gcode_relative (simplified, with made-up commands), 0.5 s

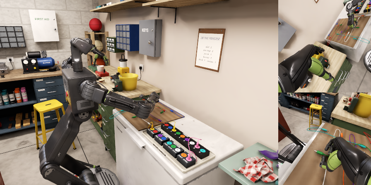R 409 -83 27, -42 -3 -90, -3 100 -2, 11, tips 17 28 106, 18 66 108, 6 43 74, -10 40 66, -21 39 60. L 301 400 367, -1 0 -100, -87 49 1, 96, tips 15 12 123, 21 -106 124, 4 -106 125, -13 -107 122, -28 -104 102. Base. Camera -200 -1198 686, 46 82 -34, 87 -49 0

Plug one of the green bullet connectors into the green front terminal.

T1 G91 G1 X-13.0 Y3.9 Z-16.7 A1.1 B0.0 C-2.1 S11.2
